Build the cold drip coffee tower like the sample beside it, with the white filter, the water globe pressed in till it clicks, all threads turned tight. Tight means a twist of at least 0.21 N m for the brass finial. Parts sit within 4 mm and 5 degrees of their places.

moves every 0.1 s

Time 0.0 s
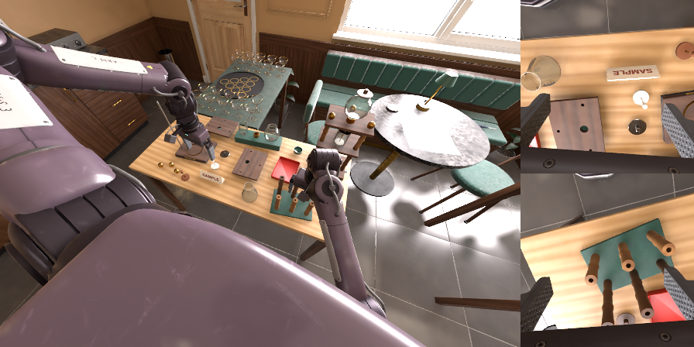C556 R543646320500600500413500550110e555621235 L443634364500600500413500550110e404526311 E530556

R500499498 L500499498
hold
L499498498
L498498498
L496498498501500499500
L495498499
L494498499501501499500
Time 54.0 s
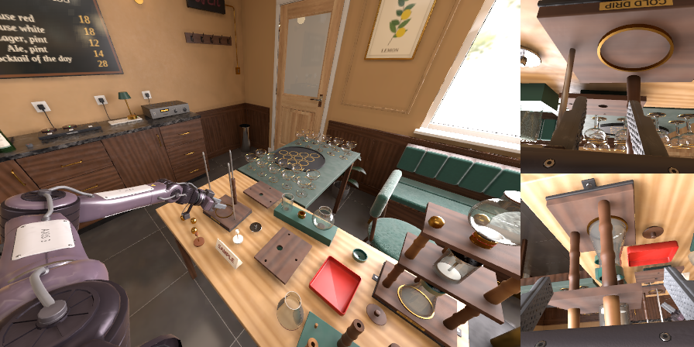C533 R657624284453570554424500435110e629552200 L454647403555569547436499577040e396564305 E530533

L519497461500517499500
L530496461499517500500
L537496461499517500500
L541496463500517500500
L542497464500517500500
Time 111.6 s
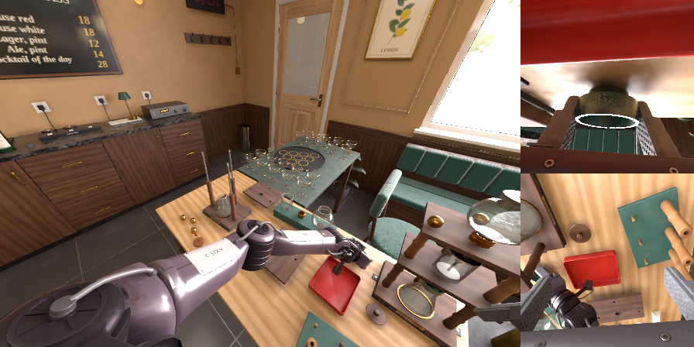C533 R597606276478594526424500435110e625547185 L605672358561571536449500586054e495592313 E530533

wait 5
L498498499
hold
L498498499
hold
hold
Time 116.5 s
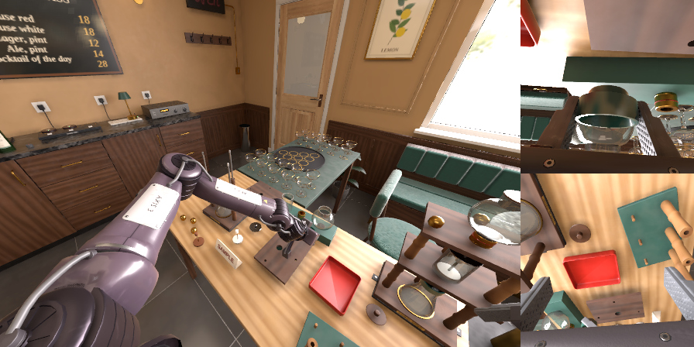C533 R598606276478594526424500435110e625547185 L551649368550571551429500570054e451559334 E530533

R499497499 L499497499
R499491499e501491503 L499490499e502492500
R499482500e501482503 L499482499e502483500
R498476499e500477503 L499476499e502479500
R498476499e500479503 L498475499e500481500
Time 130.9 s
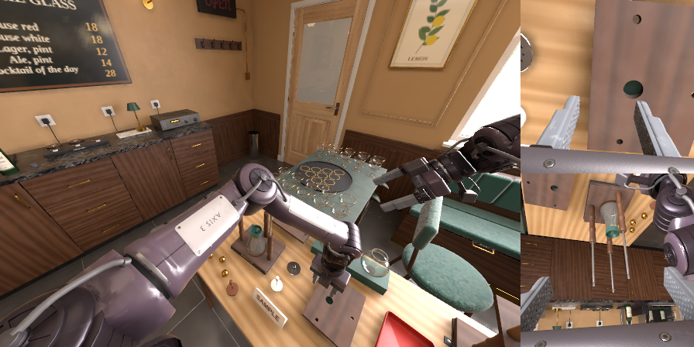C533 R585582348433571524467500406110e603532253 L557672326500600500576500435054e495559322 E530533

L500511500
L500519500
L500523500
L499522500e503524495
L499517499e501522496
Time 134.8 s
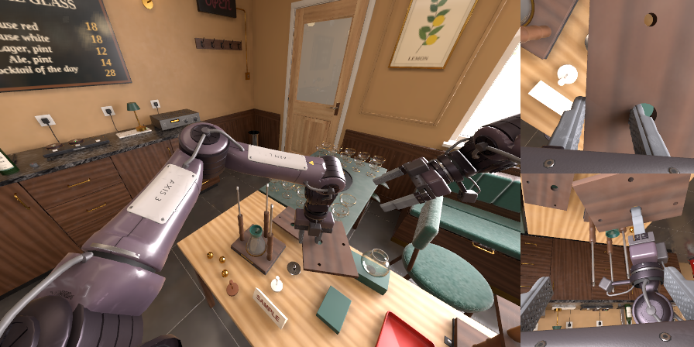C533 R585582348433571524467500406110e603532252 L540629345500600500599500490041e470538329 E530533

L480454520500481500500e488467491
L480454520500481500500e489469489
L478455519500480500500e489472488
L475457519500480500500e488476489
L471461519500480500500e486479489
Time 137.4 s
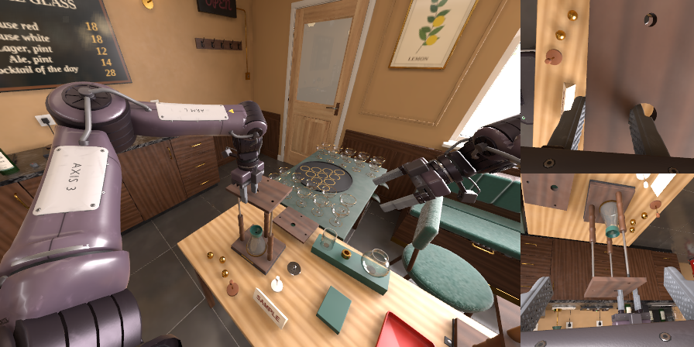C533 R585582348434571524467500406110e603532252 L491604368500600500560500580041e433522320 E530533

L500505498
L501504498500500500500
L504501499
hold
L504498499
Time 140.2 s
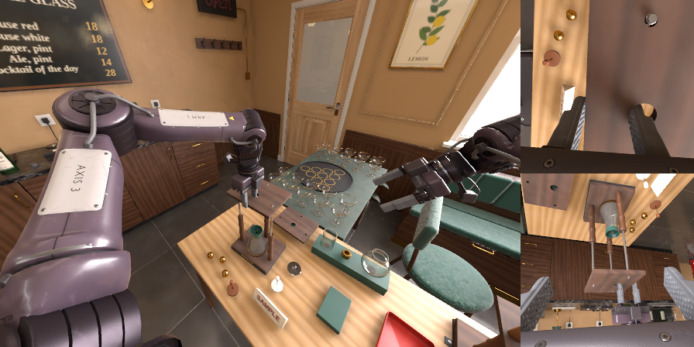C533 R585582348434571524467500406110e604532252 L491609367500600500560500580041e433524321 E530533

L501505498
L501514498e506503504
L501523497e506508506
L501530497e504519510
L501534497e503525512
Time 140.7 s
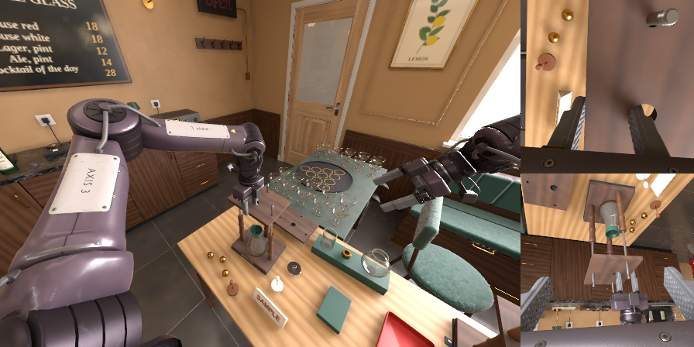C533 R585582348434571524467500406110e604532252 L491621368500600501560500580041e434528323 E530533

L501536497e502527512
L501536497e503526511
L501533497e503524509
L501528497e505522508
L501523497e505517506
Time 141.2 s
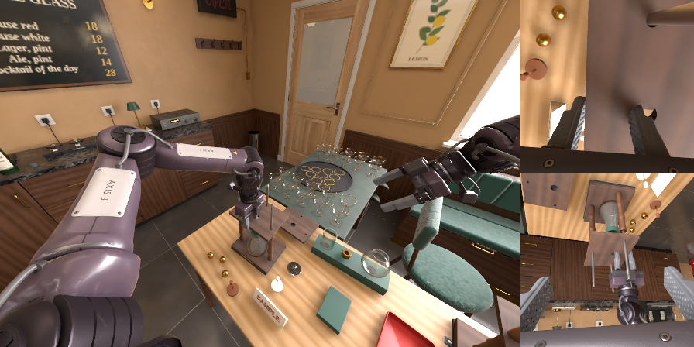C533 R585582347434571524467500406110e604532252 L491639367500600500560500580041e434541328 E530533

L501518497e506514505
L502512498e505512504
L502508498e503511503
L501506497
hold
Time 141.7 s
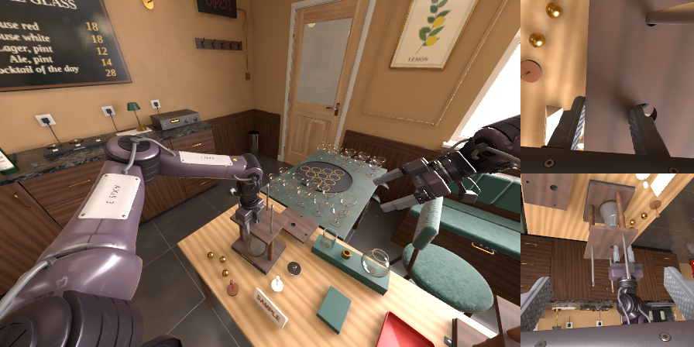C533 R585582348434571524467500406110e604532252 L491645368501600501560499580041e433546329 E530533

hold
hold
hold
L500500498500500501511
hold
hold
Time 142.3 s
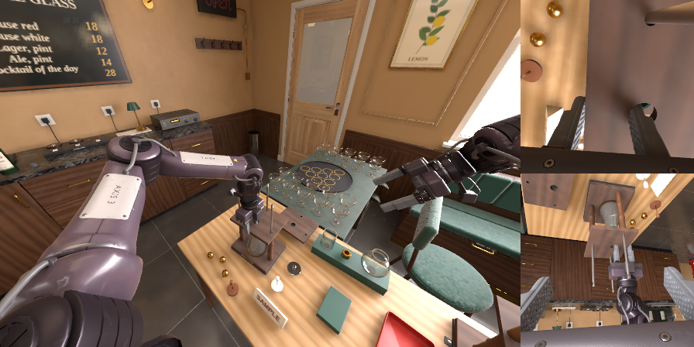C533 R585582348434571524467500406110e604532252 L491645368501600500560500580041e434546329 E530533

hold
hold
hold
L500497498
L500491498
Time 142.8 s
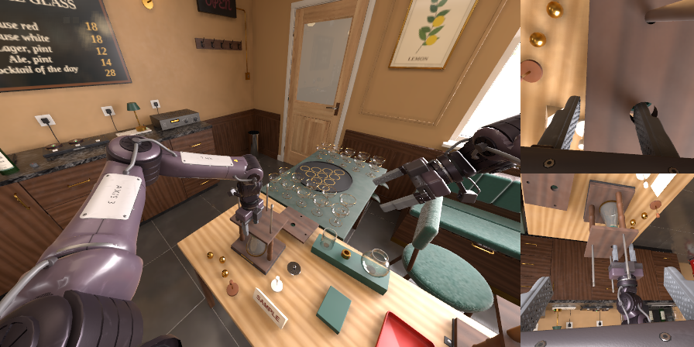C533 R585582348434571524467500406110e603532252 L491645367500600500560500580052e433546329 E530533

L500482499
L500473499500498499500
L503467496499495498530
L509462494497491496500
L516461492496487495500
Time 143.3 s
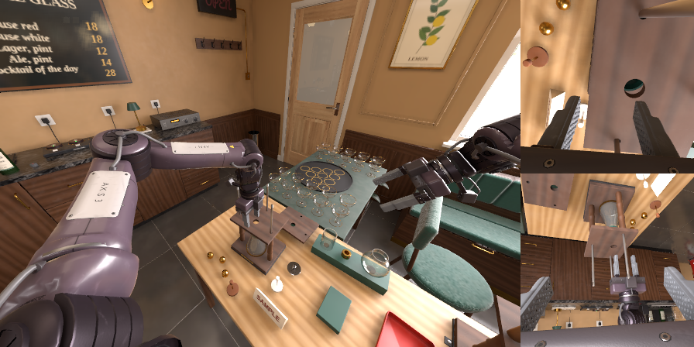C533 R585582348434571524467500406110e604532252 L493630367504600498553499585053e431542327 E530533

L525466489497484495500e508487499
L535473486497483495500e515484500
L544480484497482494500e521490503
L550489484498482494500e524498506
L552498485499482495500
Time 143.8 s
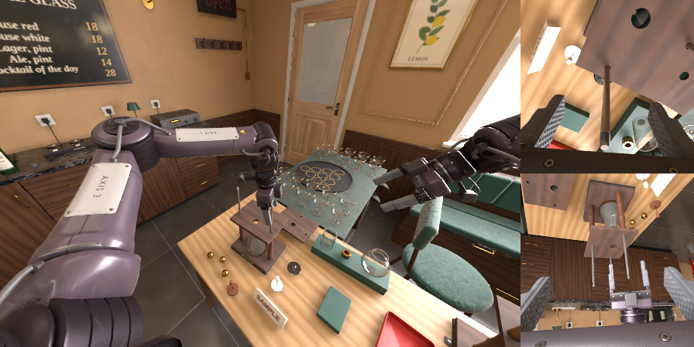C533 R585582348434571524467500406110e603532253 L514617360516599496523500597082e437536328 E530533

L553504488499483494500
L552510491499483494500
L550515495500483494500
L549520499501483493500
L546525504501484492500e531519504
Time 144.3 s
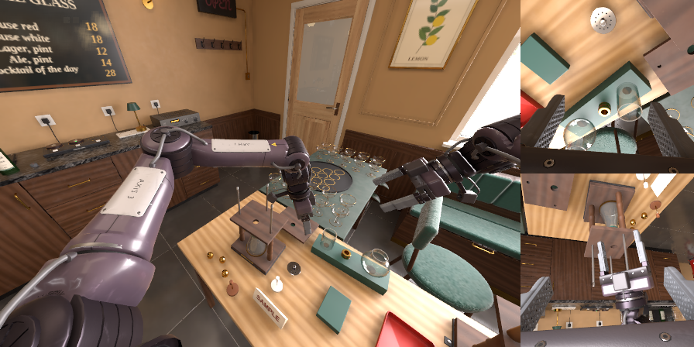C533 R585582348434571524467500406110e603532252 L543624357527596503490500599082e454543332 E530533

L543529509502487491500e530520502
L538532515502489490500
L534534519503490490500
L530533521503492491500
L525531520503495492500
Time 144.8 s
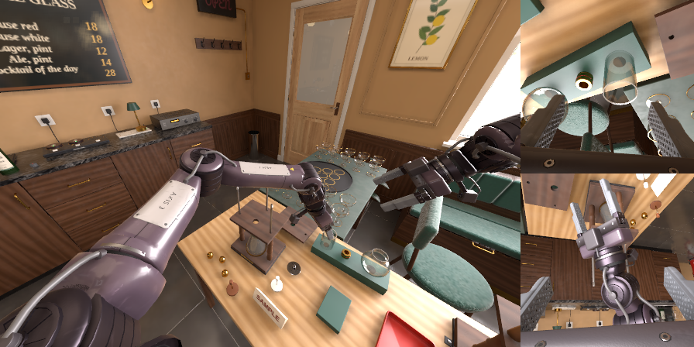C533 R585581348434571524467500406110e603532252 L564641366541590513469501595082e467556332 E530533

L519527517503496494500
L514523513503497496500
L510518509502499497500
L506513505
L503507502
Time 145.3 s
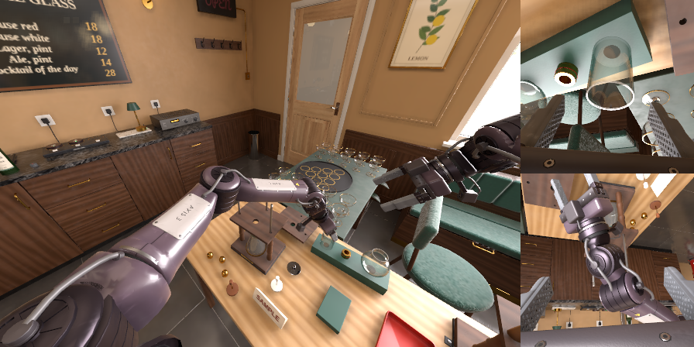C533 R585581347434571524467500406110e603532252 L572653372547587517465500594082e475566330 E530533

hold
hold
hold
hold
L499499500
L498500501
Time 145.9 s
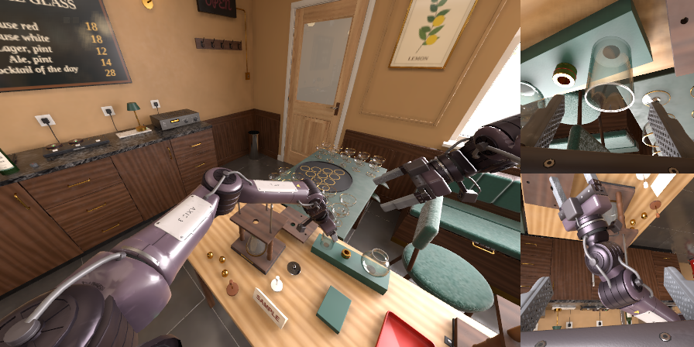C533 R585581347433571524467500406110e603532252 L573654373547587517465500594082e476566330 E530533

L497500500
hold
hold
hold
L501504500
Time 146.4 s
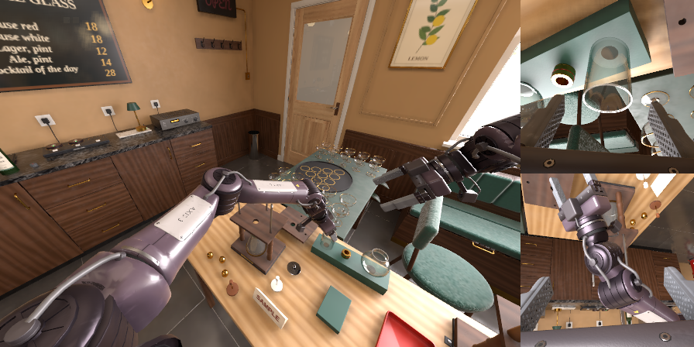C533 R585581348434571524467500406110e603532252 L572655373547587518465500594082e476566330 E530533

L504509501
L508515501500499500500
L510518502
L509517502
L506513502
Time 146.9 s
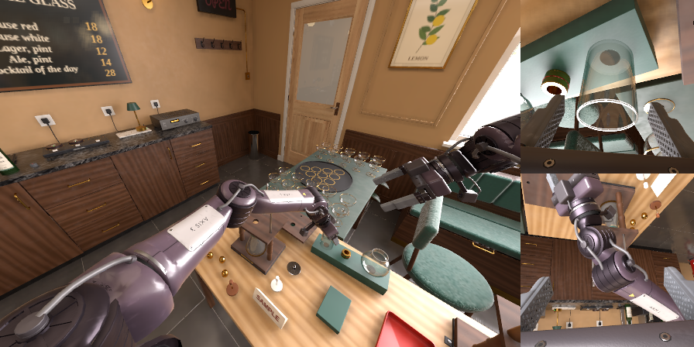C533 R585582347433571524467500406110e603532252 L577664375546587518465500594082e484573326 E530533

L504509501
L502506500
L500503499
hold
hold
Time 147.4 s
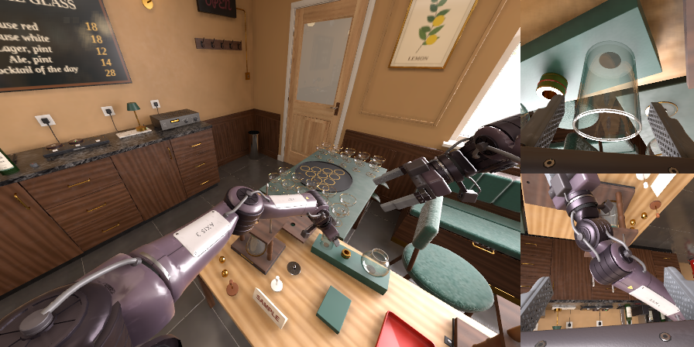C533 R585581347433571524467500406110e603532252 L579666376547587518465500594082e488576324 E530533

L498498498500500499460
L498498498500500499460
L498499499500500500460
hold
hold
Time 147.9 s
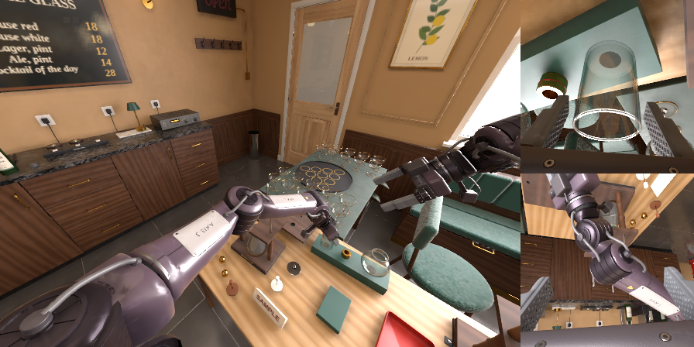C533 R585581347433571524467500406110e603532252 L579666376547586518465500594067e488576324 E530533

L498499498500500500460
L498499498500500500460
L498499498500500500490
L498499498500500500490
L498499498500500500490
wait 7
L497499497
hold
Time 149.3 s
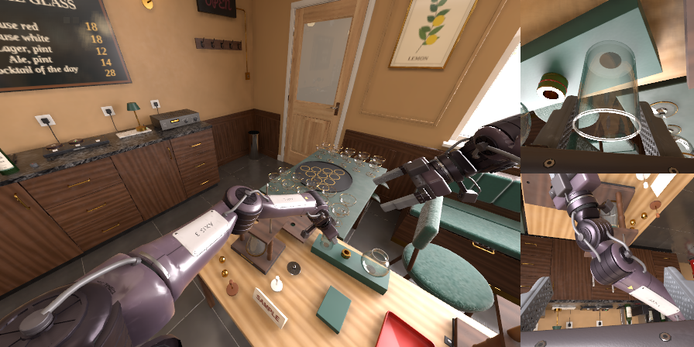C533 R585581347433571524467500406110e603532252 L578666376547586518465500594057e487575324 E530533

hold
L498494498
L498487498e503492500
L498481499e501488501
L498480498e500490502
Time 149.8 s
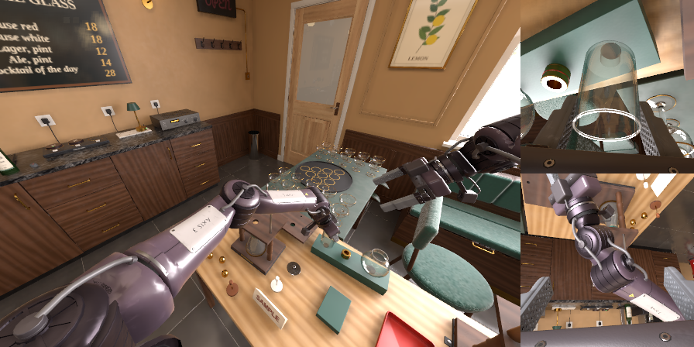C533 R585582347433571524467500406110e603532252 L578661376547586518465500594057e486572325 E530533

L498480498e500491502
L498479498
L497477498
L494473500500499500500
L487467500500497500500
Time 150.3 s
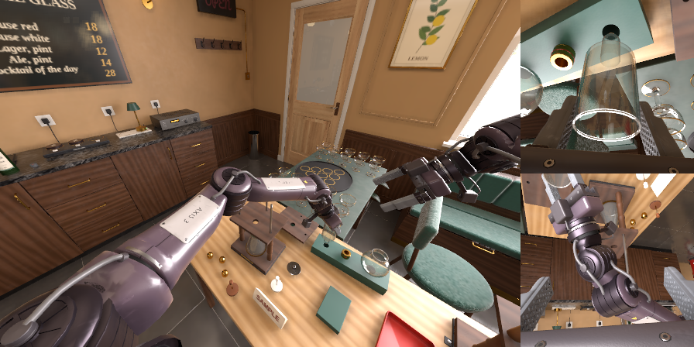C533 R585582347433571524467500406110e603532252 L577650375547587518464500593057e481565328 E530533

L479461500500495500500
L471458500500494500500e469477510
L466458501500493500500e467476507
L463460502500492500500e466478504
L461461501500492500500
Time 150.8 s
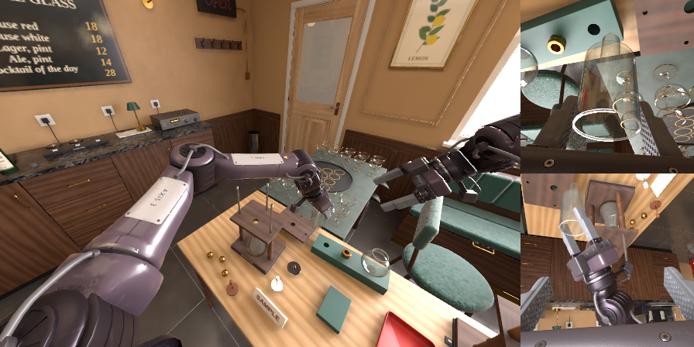C533 R585581347433571524467500406110e603532252 L562628376544586524453500588057e462552333 E530533

L460462502500492500500
L458464502499492500500
L457466502499491500500
L456467502500491500500
L454470501500492501500e467489492
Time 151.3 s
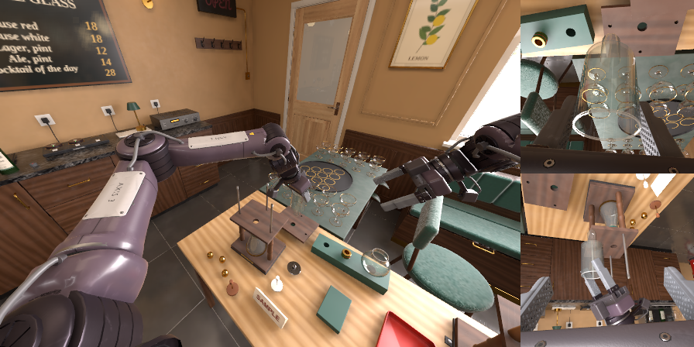C533 R585581348433571524467500406110e603532252 L539608377540586531439500579057e440544330 E530533

L452473500500492500500e466491490
L450479499500492500500e464497488
L449485498500492500500e464501486
L450495497499492500500
L454505496499493501500
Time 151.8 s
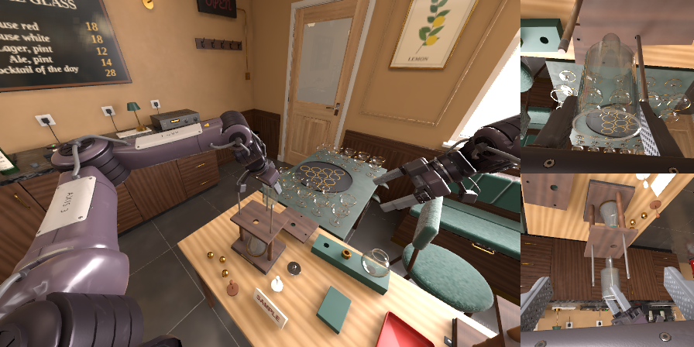C533 R585582348434571524467500406110e604532252 L511599377535586536428500569057e419544322 E530533

L462515496500495501500
L471522497500496500500
L481525498500497500500
L490524498500498500500
L496518498
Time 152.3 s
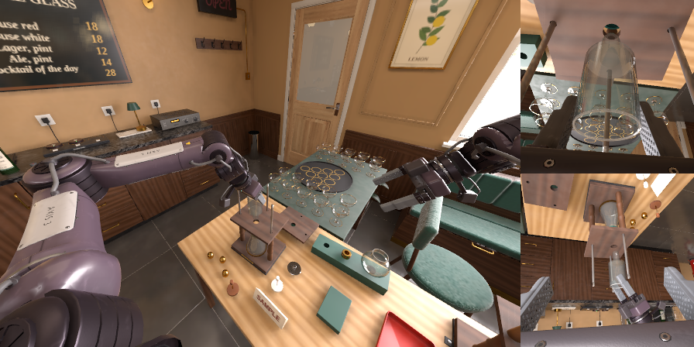C533 R585582348434571524467500406110e604532252 L497613376532587539423500563057e408551316 E530533

L499511498
L500505498
hold
hold
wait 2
L502498498
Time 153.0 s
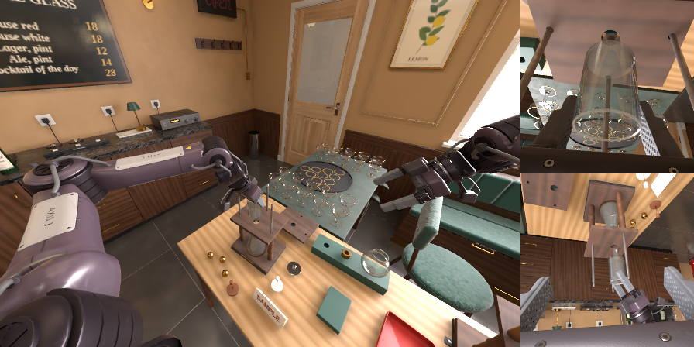C533 R585582348434571524467500406110e604532252 L496615376532587538423500563057e408552316 E530533

L503498498
hold
hold
L500500500
L500502501
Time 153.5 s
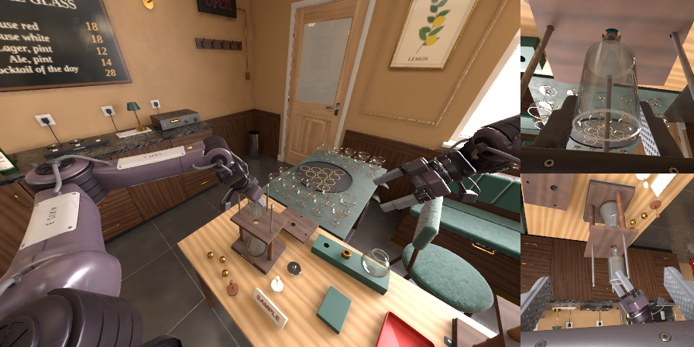C533 R585582348434571524467500406110e604532253 L497615376532587539423500563057e408552316 E530533

L500504500
L500504499
L500504498
L500504498
hold
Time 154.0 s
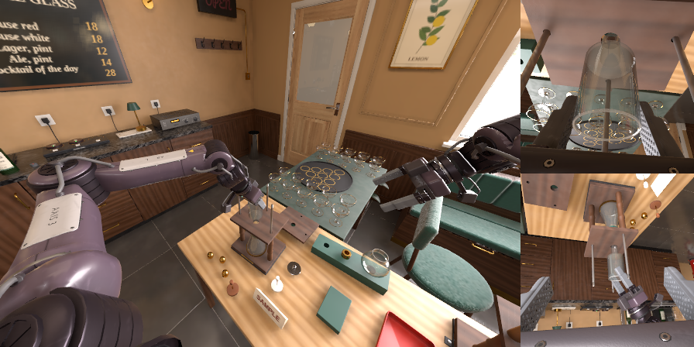C533 R585582348434571524467500406110e604532252 L497618376532587539423500563057e408553316 E530533

L500500499
hold
hold
L501503498
L500507498
L500511498
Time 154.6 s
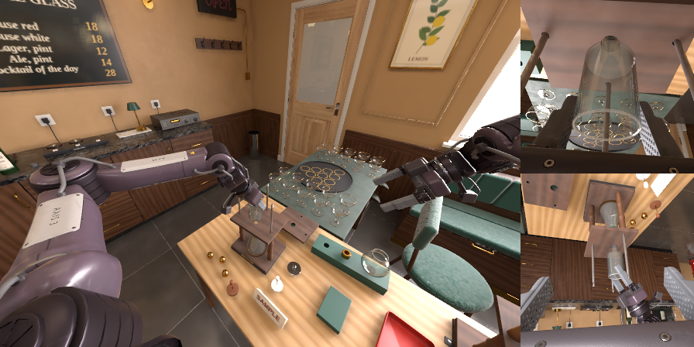C533 R585582348434571524467500406110e604532252 L497620377532587538423500563057e408553316 E530533

L500514498
L500513498
L500509498
L500506499
L500505499
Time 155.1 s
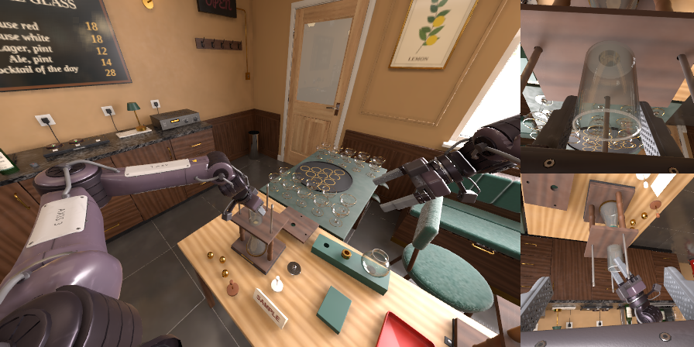C533 R585582348434571524467500406110e604532252 L497627377532587538423500563057e408555317 E530533

hold
hold
L500500498
hold
L500500498500500500519
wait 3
